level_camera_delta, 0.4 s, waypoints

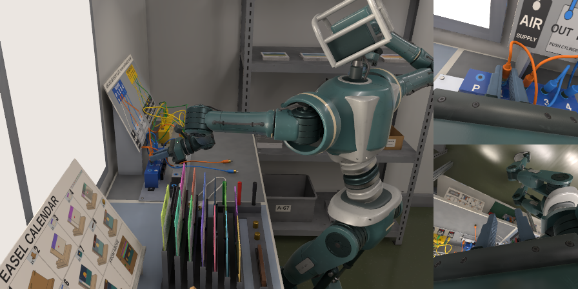R 550 457 1637, -22 96 -17, 69 3 -72, 32. L -226 708 1449, -94 34 -4, -3 1 100, 14. Base. Camera 807, 1 41 91, 100 -2 0

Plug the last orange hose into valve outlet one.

R500500500 L500510500500500500493 B500500500
